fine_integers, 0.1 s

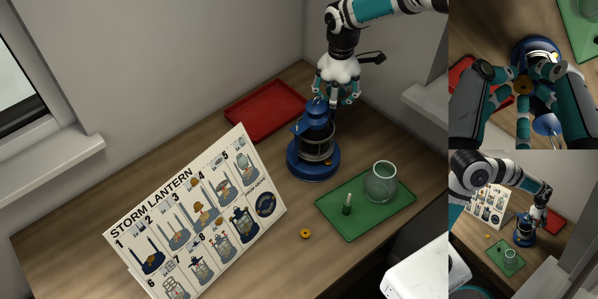R 618 -50 223, 0 0 -100, -12 99 0, 32, tips 0 -24 147, 23 -8 147, 14 19 146, -14 20 147, -24 -8 147. Base. Camera 9 518 1065, 58 -22 -78, -49 -87 -12
61756,-5041,22308,1965,-31312,-63,3195,0,-2400,14665,2306,-810,14705,1397,1909,14645,-1443,1951,14685,-2382,-751,14700,0,0,0

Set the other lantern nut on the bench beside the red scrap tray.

61799,-5043,22013,1970,-31325,-59,3252,0,-2411,14665,2295,-794,14708,1404,1934,14661,-1368,1997,14602,-2339,-749,14684,-2,-2,0
